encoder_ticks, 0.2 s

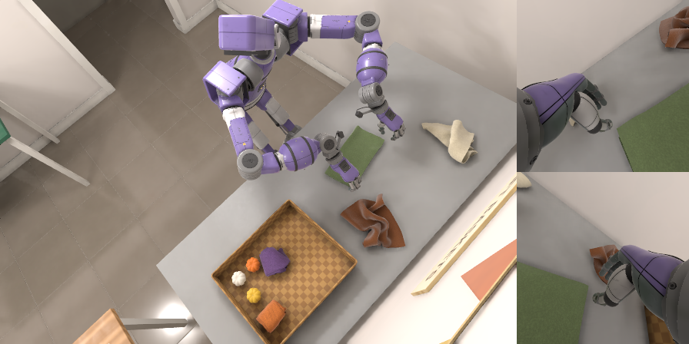R joints 109 42 -93 103 39 -73 80, 599 -148 77, 8 -3 -100, 98 -16 8, 38, tips 15 20 124, 21 74 125, 4 74 125, -13 74 122. L joints 117 36 -99 96 48 -65 72, 620 113 88, 4 3 -100, -100 1 -4, 31, tips 15 -24 124, 21 -70 125, 4 -70 125, -12 -70 122. Torso joints 389. Base. Camera 817 -632 1311, -40 22 -89, 76 62 -19
3292,2525,994,3225,2489,1220,2963,38,15,20,124,21,74,125,4,74,125,-13,74,122,3377,2459,919,3141,2594,1312,2866,31,15,-24,124,21,-70,125,4,-70,125,-12,-70,122,389,0,0,2048

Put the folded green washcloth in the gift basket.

3295,2562,996,3264,2523,1257,2900,39,15,20,124,21,74,125,4,74,125,-13,75,122,3391,2469,928,3119,2682,1369,2718,31,15,-25,124,21,-70,125,4,-70,125,-12,-70,122,389,0,0,2048
